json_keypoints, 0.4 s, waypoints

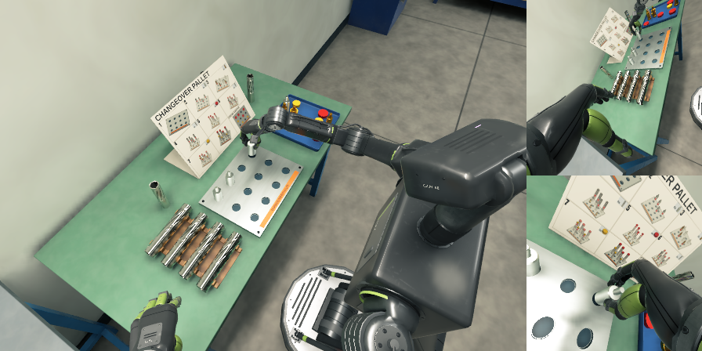R 614 -265 86, 0 0 -100, 99 -11 0, 24, tips 17 27 124, 24 65 126, 7 67 125, -10 43 56, -22 42 51. L 371 387 337, 0 -1 -100, -71 71 -1, 96, tips 15 12 123, 21 -106 124, 4 -106 125, -13 -107 122, -28 -104 102. Base. Camera 194 352 977, 28 -48 -83, -86 -50 0
{"right": {"points": [613.9, -264.9, 205.6, 592.2, -263.1, 85.6, 635.6, -267.7, 85.6], "thumb": [16.5, 27.2, 124.0], "index": [24.3, 65.1, 125.6], "middle": [6.6, 66.6, 124.9], "ring": [-9.8, 43.0, 55.8], "little": [-21.7, 41.6, 50.8]}, "left": {"points": [370.7, 387.4, 457.4, 330.2, 427.5, 336.9, 412.2, 345.5, 337.8], "thumb": [15.0, 12.0, 123.1], "index": [21.1, -105.7, 124.2], "middle": [4.0, -106.2, 125.3], "ring": [-12.5, -106.9, 121.5], "little": [-28.1, -104.4, 102.2]}, "base": [0.0, 0.0, 0.000]}

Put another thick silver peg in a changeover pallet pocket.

{"right": {"points": [613.6, -263.5, 195.4, 599.1, -262.4, 75.4, 628.2, -265.5, 75.4], "thumb": [19.3, 52.0, 115.2], "index": [22.0, 51.6, 121.4], "middle": [6.0, 54.2, 120.1], "ring": [-9.9, 43.3, 55.6], "little": [-21.4, 41.6, 50.8]}, "left": {"points": [370.6, 387.2, 457.4, 330.1, 427.4, 337.0, 412.1, 345.4, 337.8]}, "base": [0.0, -0.1, 0.000]}
